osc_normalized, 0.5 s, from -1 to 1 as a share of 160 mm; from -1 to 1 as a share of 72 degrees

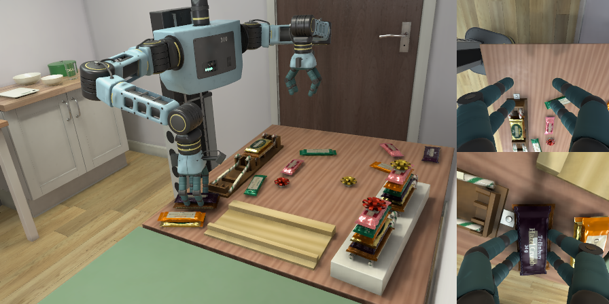R 464 -416 26, 1 0 -100, 60 -80 0, 38, tips 18 -27 131, 19 27 131, -19 27 131, -19 -27 131. L 402 141 170, 0 -1 -100, 97 24 0, 53, tips 18 34 131, 19 -35 131, -19 -35 131, -19 34 131. Base. Camera 1193 -928 544, -69 60 -41, 68 72 -8

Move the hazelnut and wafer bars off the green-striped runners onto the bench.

[0.001, 0.002, 0.025, 0.000, 0.000, 0.000, 0.16, 0.000, -0.076, 0.008, 0.000, 0.115, 0.022, 0.000, 0.117, 0.023, 0.000, -0.108, 0.020, 0.002, 0.000, -0.001, 0.000, 0.000, 0.000, 0.05, 0.000, 0.000, 0.000, 0.000, 0.000, 0.000, 0.000, 0.000, 0.000, 0.000, 0.000, 0.000, 0.000, 0.000, 0.000]
